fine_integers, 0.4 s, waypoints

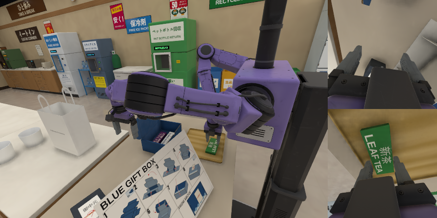R 235 -76 53, 1 -17 -99, 100 5 0, 51. L 552 283 242, 0 0 -100, -100 -8 0, 94. Base. Camera 59 687 637, 50 -75 -43, -85 -52 -9
23496,-7616,5273,20793,21801,-1723,5076,55225,28350,24176,23121,-21248,-67,9355,0,0,0

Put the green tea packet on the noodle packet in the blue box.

23298,-7654,5003,20803,21830,-1712,5076,55224,28313,24205,23122,-21246,-65,9355,-21,0,0
